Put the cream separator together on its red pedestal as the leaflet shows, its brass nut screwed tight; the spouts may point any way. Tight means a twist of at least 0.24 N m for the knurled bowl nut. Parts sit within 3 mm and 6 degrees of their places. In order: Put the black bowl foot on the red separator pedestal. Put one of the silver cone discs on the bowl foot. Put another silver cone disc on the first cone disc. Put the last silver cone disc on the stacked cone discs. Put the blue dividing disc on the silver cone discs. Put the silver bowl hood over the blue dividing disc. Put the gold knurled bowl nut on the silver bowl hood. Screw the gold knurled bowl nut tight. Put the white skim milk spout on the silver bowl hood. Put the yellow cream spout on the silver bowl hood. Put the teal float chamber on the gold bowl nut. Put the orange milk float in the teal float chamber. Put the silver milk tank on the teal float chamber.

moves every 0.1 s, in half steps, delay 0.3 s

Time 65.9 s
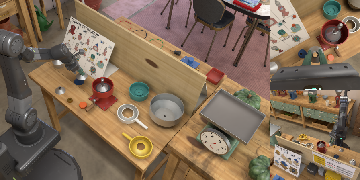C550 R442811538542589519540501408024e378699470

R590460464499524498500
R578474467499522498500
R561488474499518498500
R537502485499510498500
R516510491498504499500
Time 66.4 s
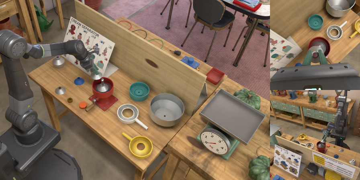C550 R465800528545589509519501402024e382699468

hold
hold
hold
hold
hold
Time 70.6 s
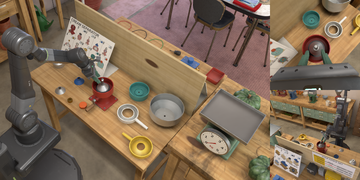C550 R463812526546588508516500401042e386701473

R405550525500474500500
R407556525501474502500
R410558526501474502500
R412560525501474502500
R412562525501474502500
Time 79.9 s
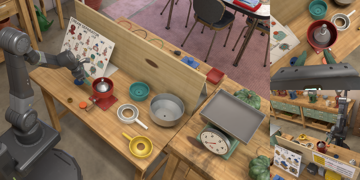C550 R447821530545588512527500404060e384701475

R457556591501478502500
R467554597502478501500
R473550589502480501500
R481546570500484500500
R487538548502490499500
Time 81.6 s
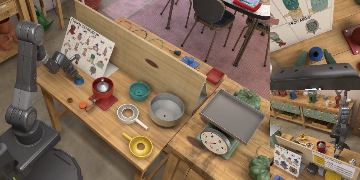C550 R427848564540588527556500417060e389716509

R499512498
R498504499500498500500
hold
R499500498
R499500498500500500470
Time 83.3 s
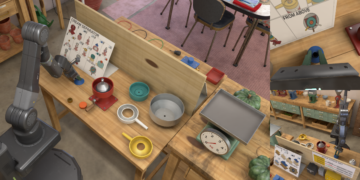C550 R428853565539588527556500417024e393719513

R522402475499508498500
R530404468500510500500
R541408461498514501500
R551416454498518501500
R560424447499518498500
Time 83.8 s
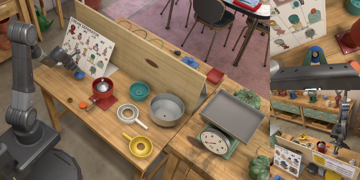C550 R431832561540588526553500415024e383708496

R566434441499520498500
R570442438499522498500
R573450435500524500500
R576454432498524501500
R576458432498524499500
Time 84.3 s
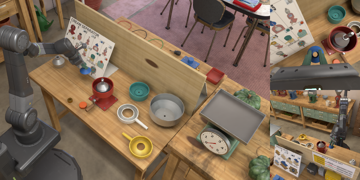C550 R445810549543588519540501408024e381701478

R574466433499524498500
R563482443499520498500
R550494457499516498500
R530506475499510498500
R513510488
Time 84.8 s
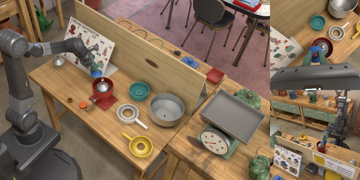C550 R465799531546588510520501402024e383700469

R503508495
R499502498500502500500
hold
hold
hold
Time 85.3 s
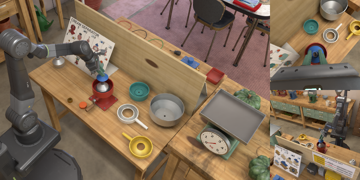C550 R472800525547588506512500401024e386700470

R498514499
R498528499
R498536501
R498538501
R498540499
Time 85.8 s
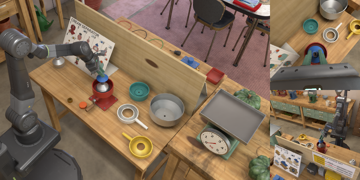C550 R472803525547588506511500401024e387701472

R499538498
R499538498
R498534501
R498526499
R499516498
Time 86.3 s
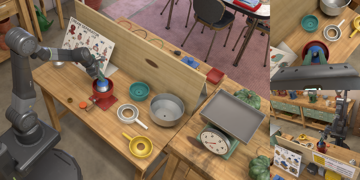C550 R472813525547588506511500401024e391702476

hold
hold
hold
R498500499500500500518
hold
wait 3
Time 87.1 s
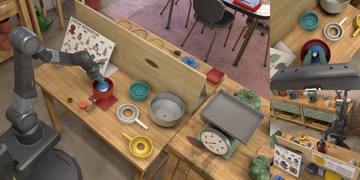C550 R472818525547588506511501401024e393703479

R500498500
R498490499
R494476500
R480458502500498500500
R460442507500496500500
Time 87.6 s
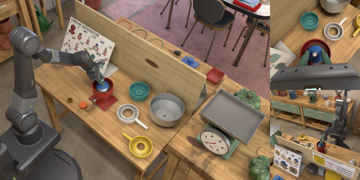C550 R472818525547588506511500401042e393704479

R438442522500492500520
R420458542500486500500
R414480556500482500500
R415498566500480500500
R418514571500478500500
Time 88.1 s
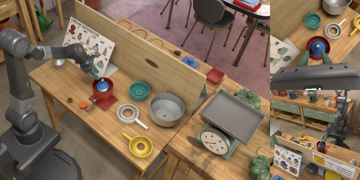C550 R459805530547588509518500402042e382700470

R421526574500476500500
R422532576500476500500
R424536576500476500500
R426538575502476501500
R426538575502476501500
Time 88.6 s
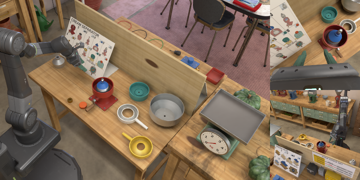C550 R440808547546587517535500406062e379700473

R424538576500476500500
R424538576500476500500
R426538577502474501500
R426538575502476501500
R426536575500476500500
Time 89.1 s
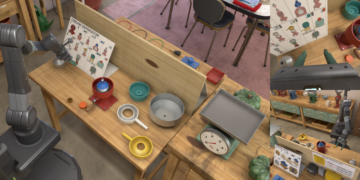C550 R419817568541587526554499416062e376704487

R426538575500476500500
R428538575502476501500
R429540572502476501500
R438538566501480502500
R451534556500484500500
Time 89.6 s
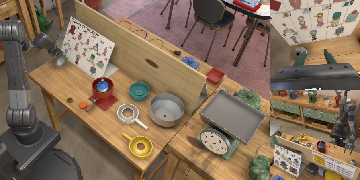C550 R397829591534587536573499432062e369713506

R469526538502488499500
R485518521
R495508510501496502500
R499502502
hold
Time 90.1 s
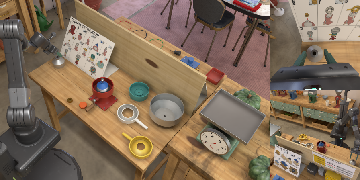C550 R386837604529587540581499442062e364720517

hold
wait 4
R503498495
hold
hold
hold
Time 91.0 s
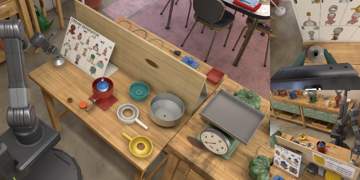C550 R386838605528587540582500443062e364721518

R501508498502500499491
R503520497
R503526497500500500500
R501524498
R499520498
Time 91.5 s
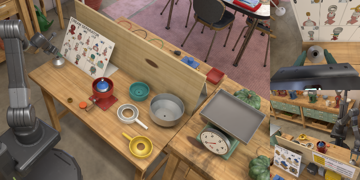C550 R386839604528587540582500442062e364721518

R501512498
R501506496
hold
hold
R501498498500500500470
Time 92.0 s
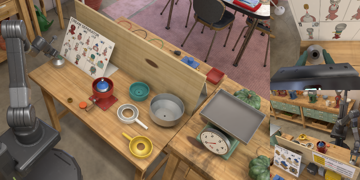C550 R386845605528587540582500442053e365724522

hold
hold
hold
hold
hold
hold
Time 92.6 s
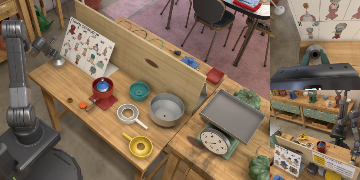C550 R386845604528587540582500442034e365724522

hold
R505482495500502500500
R511464488500504500500
R529446471502508499500
R548436455502512499500
R561436443500516500500
R567440437500520500500
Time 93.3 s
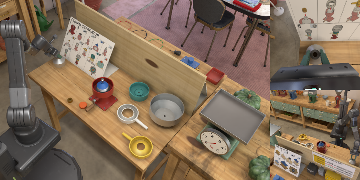C550 R388840603529587539581500441033e365722520

R572444432500520500500
R574446431500520500500
R575450429499522498500
R575452429499522498500
R576452430500522500500
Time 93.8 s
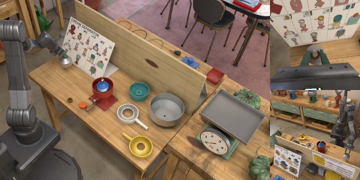C550 R406825587535587535570500429033e371711504

R578452430500522500500
R576452430499522498500
R575452429499522498500
R575452429500522500500
R575452429500522500500
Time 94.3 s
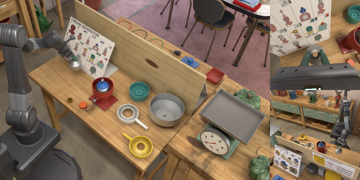C550 R426812568541587527554500416033e377704487

R576452430499522498500
R576452430499522498500
R574452431500522500500
R576454430500522500500
R577458428499522498500
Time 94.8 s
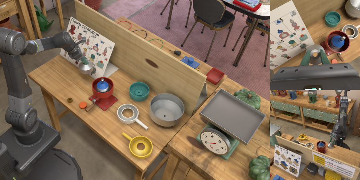C550 R446800549546587518536500407033e379700474

R575464429499522498500
R564476440499520498500
R551490452499516498500
R532504472
R513510488
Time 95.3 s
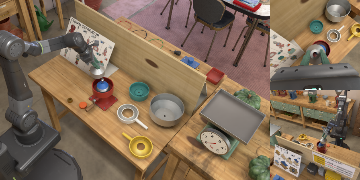C550 R466789530548587509517501401033e380699466

R503506497500502500500
hold
hold
hold
hold
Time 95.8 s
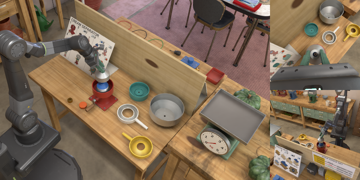C550 R472791525549587506511500401033e383699466

hold
hold
R498500501
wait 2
R498498501
hold
R498500499
R498512499
R498526499
R499544498
R499554498
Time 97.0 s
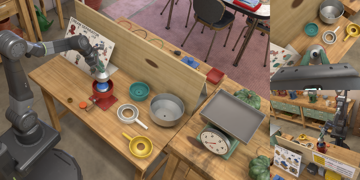C550 R472791525549587506511500401033e383699467

R498554499
R498550499
R498542499
R498534499
R498530499
